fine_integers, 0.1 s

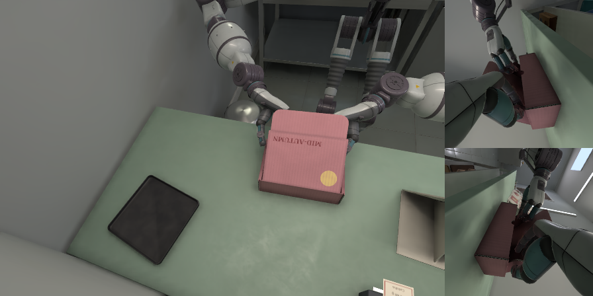R 751 -270 982, 94 7 -33, 1 98 22, 32, tips 22 31 153, 30 84 155, 6 84 154. L 743 -70 976, 95 8 -30, -15 96 -22, 0, tips 22 -53 151, 29 -70 154, 6 -71 154. Base. Camera 1213 -168 1654, -49 -30 -82, -34 93 -14
75138,-26968,98193,1534,19058,2052,3247,2164,3127,15289,3009,8380,15456,633,8447,15394,74302,-6972,97629,-2982,18525,-1061,0,2198,-5257,15089,2900,-6951,15382,608,-7116,15378,0,0,0

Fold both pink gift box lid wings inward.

73921,-27120,98738,1504,19521,2113,3259,2154,3061,15311,3012,8338,15413,636,8456,15390,74307,-6974,97627,-2984,18531,-1049,0,2523,-7280,14195,2894,-5396,14732,619,-6880,15253,-19,9,1
